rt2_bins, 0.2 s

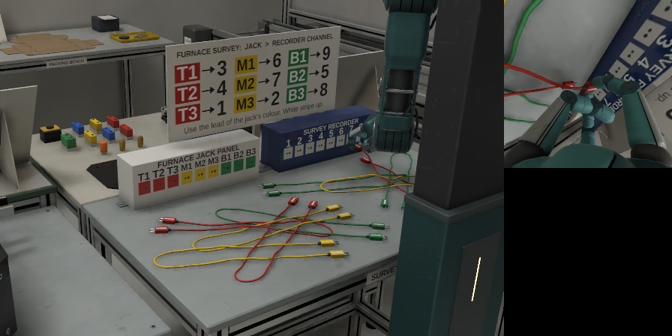R 435 -251 64, 69 -4 -72, 72 -3 70, 25, tips 0 29 107, 15 8 150, -14 8 150. Base. Camera -836 1017 730, 76 -53 -39, -57 -82 3

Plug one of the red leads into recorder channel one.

0 124 148 133 128 128 130 237 128 128 128 128 128 128 128 128 128 128 128 128
